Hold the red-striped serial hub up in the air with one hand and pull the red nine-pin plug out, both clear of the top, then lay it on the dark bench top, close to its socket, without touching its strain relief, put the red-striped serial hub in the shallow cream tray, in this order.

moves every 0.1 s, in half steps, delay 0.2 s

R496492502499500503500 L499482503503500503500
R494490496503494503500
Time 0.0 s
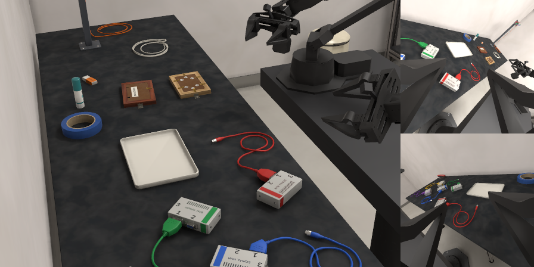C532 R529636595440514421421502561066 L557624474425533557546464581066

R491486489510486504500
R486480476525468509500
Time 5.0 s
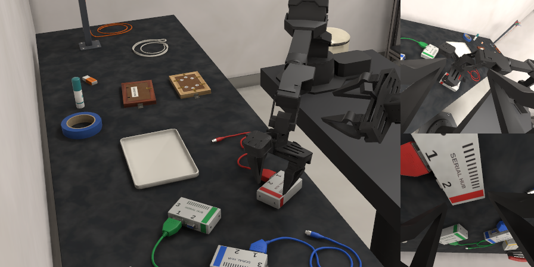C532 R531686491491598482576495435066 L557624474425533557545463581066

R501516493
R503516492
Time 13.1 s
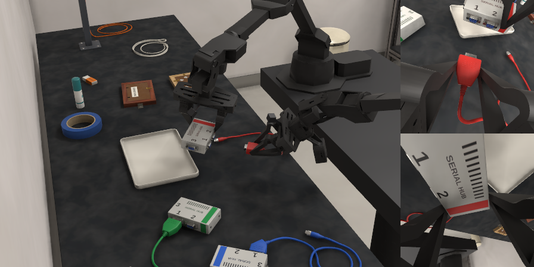C532 R496674539502597524405495529059 L525678520422561515517498598032

hold
L483478505504500500500
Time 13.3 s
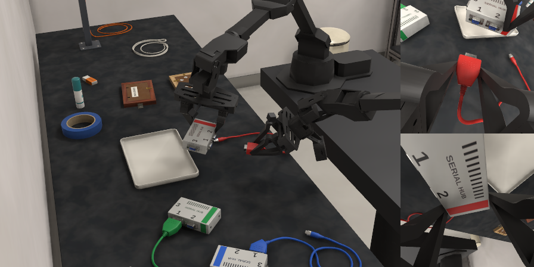C532 R496674539502597524404495529059 L525678520422562511513498599032

L469490498503502497500
L446504485501504491500
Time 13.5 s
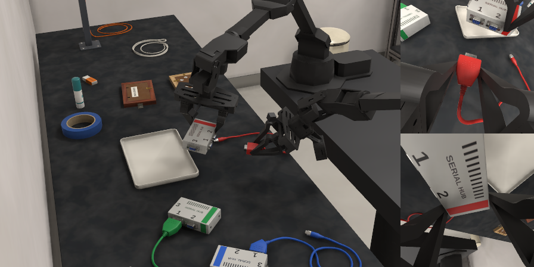C532 R496674539502597524404495529059 L525678520422562511512498599032

L428514471498504486500
L420520468500504485500
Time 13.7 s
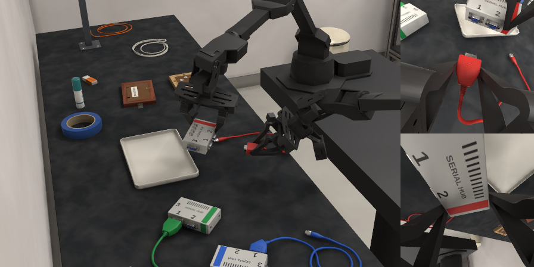C532 R496674539502597524404495529059 L525679521423563511513499599032

L428524473503504486500
L447522487505502491500
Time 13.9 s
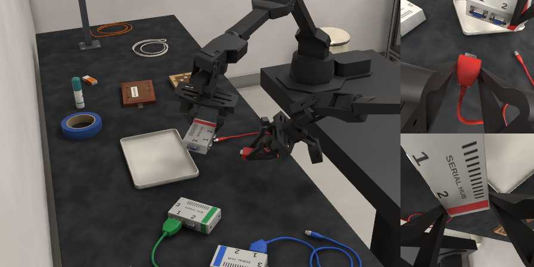C532 R496674539502597524404495529059 L521682519426567511515500599032

L468518500
L481512508
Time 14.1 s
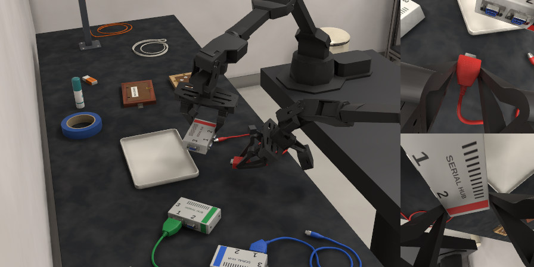C532 R496674539502597523404495529059 L515686516430571511517501599032

L489504511
L489494509
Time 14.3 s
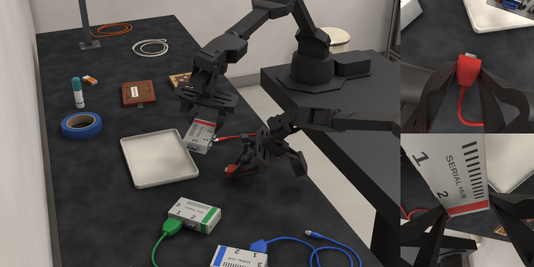C532 R496674539502597523404495529059 L513690514432573511517500599032

L488486507
L490484506
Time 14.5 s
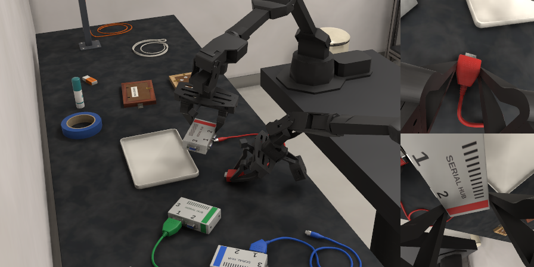C532 R496674539502597523404495529059 L513694514433573511517500599032

hold
hold
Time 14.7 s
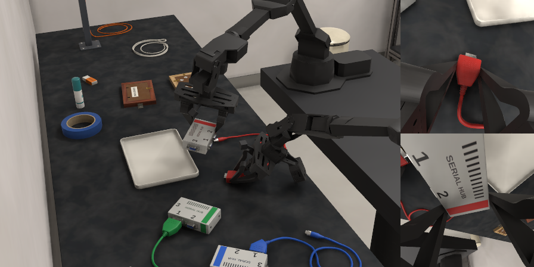C532 R496674539502597523404495529059 L512694515432573512517500599032

L491484504503500503518
hold
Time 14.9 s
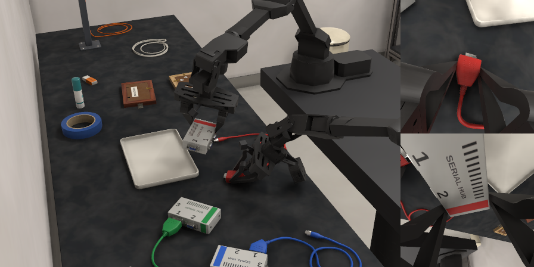C532 R496674539502597523404495529059 L512694515432572512517500599032

L494484507
hold
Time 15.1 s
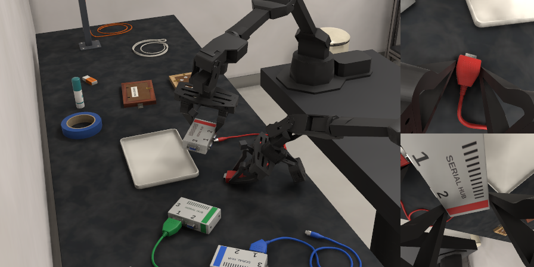C532 R496674539502597523404495529059 L512694514432572512517500599048

R495460489 L494480507
R495464493 L492460507504502505500
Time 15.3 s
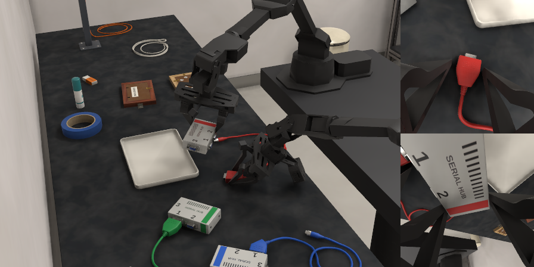C532 R496674539502597523404495529059 L512694514432572512517500599049

R490470497493498505500 L491438510505502507500
R477476501495492504500 L499412509
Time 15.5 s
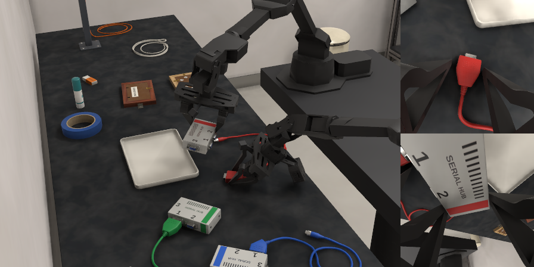C532 R496674539502597523404495529059 L512694514432572512517500599049

R459482506494480502500 L509388505
R428490514494464502500 L522366500
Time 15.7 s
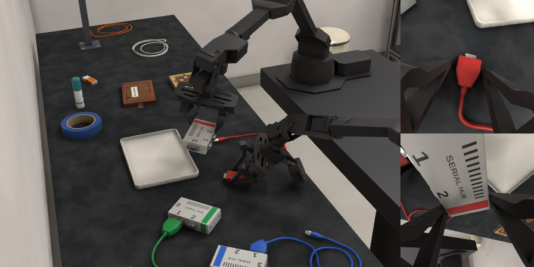C532 R496674539502597523404495529059 L512694514432573512517500599050

R396500521494450502500 L534360493510502509500
R371504529494436502500 L552366479
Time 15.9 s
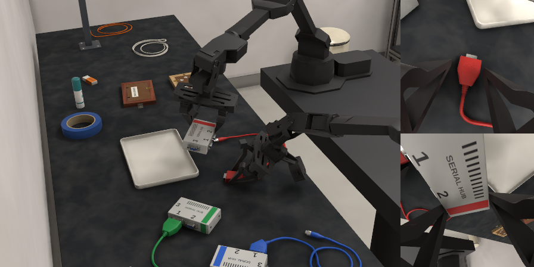C532 R495674539501597523403496524059 L513692514433573511517500599050

R358508534496430502500 L565372465507502508500
R370514530496436502500 L574378453
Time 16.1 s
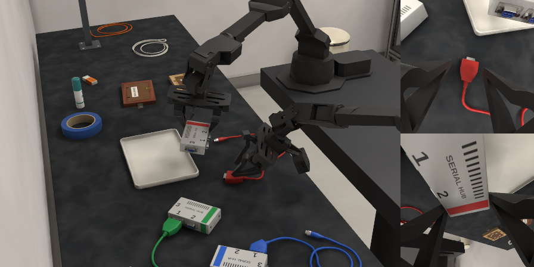C532 R490675540500597523401497511059 L515685512432573511517500599050

R390522521496450502500 L575388450
R427530512497468503500 L561406460
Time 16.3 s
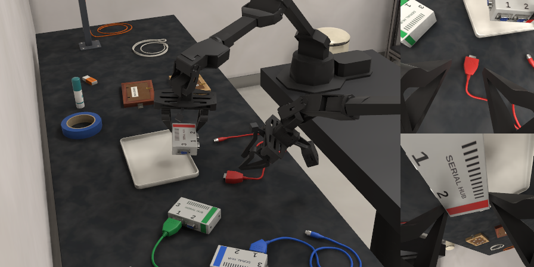C532 R482677542498598522400498496059 L518680510432572512517499599050

R461538505497482503500 L543424474
R482534499497492503500 L526440489
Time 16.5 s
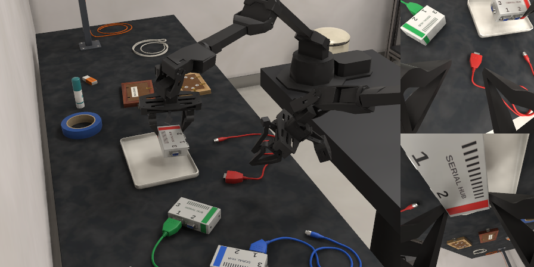C532 R471681546495598521403500474059 L525672505432572512517499599050

R492528497 L513450499
R496520500499500503500
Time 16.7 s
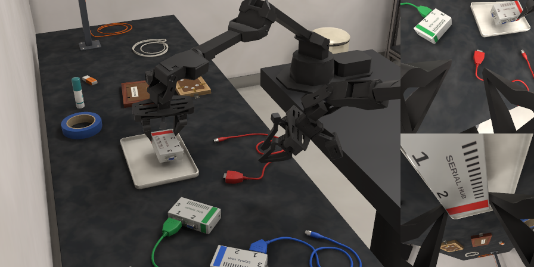C532 R467686547494598521405501468059 L529669501432572512517499599050

R495508498
R497504497
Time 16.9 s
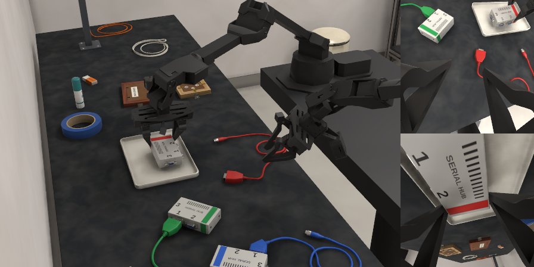C532 R467690546494598520406501467059 L531668500432572512517500599050

hold
hold
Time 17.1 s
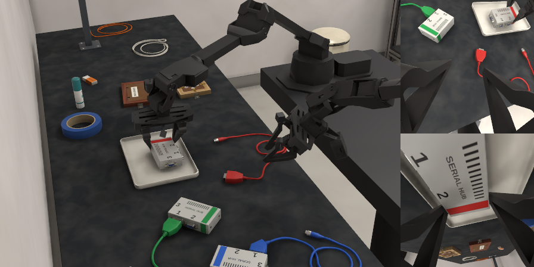C532 R466691547493598520406500467059 L531668500432572512517500599050

hold
R497494499499502503510
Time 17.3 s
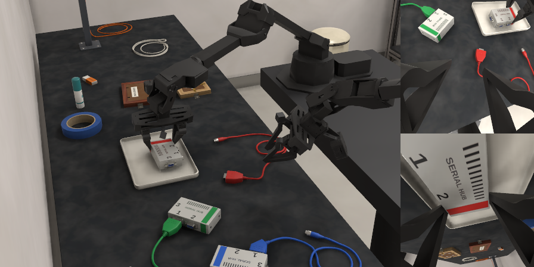C532 R466692546493598520406500467059 L531668500432572512517500599050

hold
R497488499
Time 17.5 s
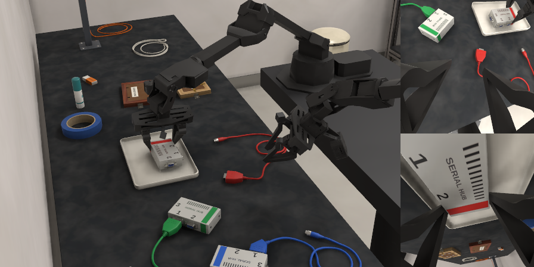C532 R466692546493598520406500467059 L531668500432572512517500599050

R491470499497500503500
R486448502496500506500
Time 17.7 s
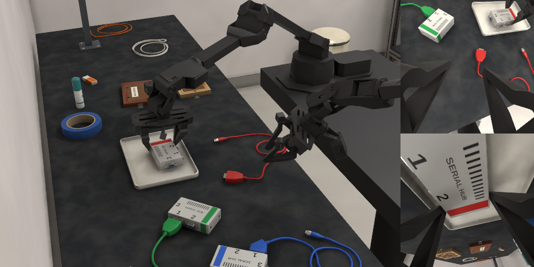C532 R466692547493598520406500467066 L531668500432572512517500599050

R483416501493500509500
R481384497
